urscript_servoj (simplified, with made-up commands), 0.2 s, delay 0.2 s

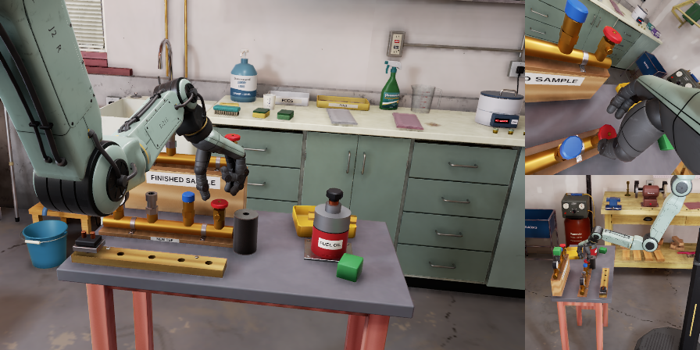R joints -12 16 88 -23 -76 39, 675 64 128, 0 0 -100, 89 -45 0, 52, tips 19 21 148, 30 91 150, 8 92 150, -13 49 80. Torso joints 835. Base. Camera -210 -403 530, 87 35 -34, 39 -92 5
servoj([-0.2120, 0.2799, 1.5434, -0.4046, -1.3192, 0.6826])
rq_move(141)
set_thumb([0.019, 0.021, 0.148])
set_index([0.030, 0.091, 0.150])
set_middle([0.008, 0.092, 0.150])
set_ring([-0.013, 0.049, 0.080])
set_torso([0.835])
set_base([0.000, 0.000, 0.0000])

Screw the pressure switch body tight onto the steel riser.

servoj([-0.2614, 0.2181, 1.7019, -0.3664, -1.3846, 0.5913])
rq_move(99)
set_thumb([0.019, 0.011, 0.148])
set_index([0.030, 0.101, 0.150])
set_middle([0.008, 0.101, 0.150])
set_ring([-0.013, 0.048, 0.080])
set_base([0.000, 0.000, 0.0003])
